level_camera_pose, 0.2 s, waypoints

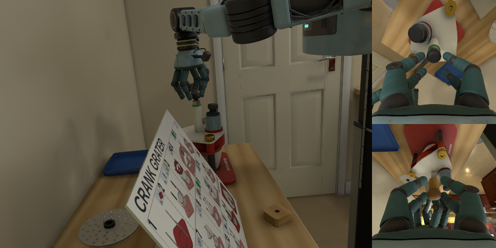R 15 145 981, 0 85 -53, 100 0 -1, 23, tips 19 -20 131, 19 20 131, -19 20 131, -19 -20 131. L 2 155 888, 1 100 0, -76 0 -65, 32, tips 19 24 131, 19 -24 131, -19 -23 131, -19 23 131. Base. Camera 414, -3 27 96, 99 10 0
R504536495500585447600500499023t500500500i500500500m500500500r500500500 L500539472501600500424500435032t500500500i500500500m500500500r500500500 B500500500

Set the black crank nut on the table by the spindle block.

Ri500501500m500481492r500520492 L503539473500600500400500496032
